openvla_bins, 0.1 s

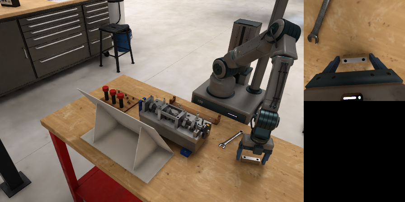R 423 249 963, 0 81 58, 97 14 -19, 92. Base. Camera 783, 0 -81 -58

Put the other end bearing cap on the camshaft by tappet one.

128 128 128 128 128 128 121 128 128 128
